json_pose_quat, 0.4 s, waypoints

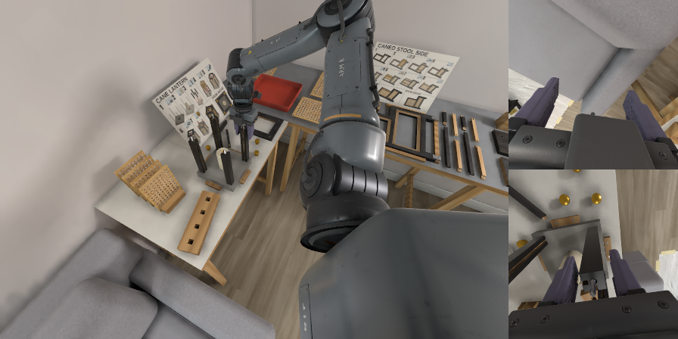R 247 -667 208, 0 1 -100, -92 38 0, 46. L 634 97 176, 0 0 -100, 0 -100 0, 94. Base. Head -86 55. Camera 165 -72 795, 4 -58 -82, -100 -7 0
{"right": {"position": [0.247, -0.667, 0.208], "rotation": [0.003, -0.556, 0.831, 0.002], "gripper": 0.046}, "left": {"position": [0.634, 0.097, 0.176], "rotation": [0.000, -1.000, 0.000, 0.000], "gripper": 0.094}, "base": [0.000, 0.000, 0.000], "head": [-1.501, 0.953]}

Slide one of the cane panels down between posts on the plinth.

{"right": {"position": [0.247, -0.668, 0.310], "rotation": [0.003, -0.557, 0.831, 0.002]}, "left": {"position": [0.634, 0.097, 0.177]}, "head": [-1.499, 0.953]}
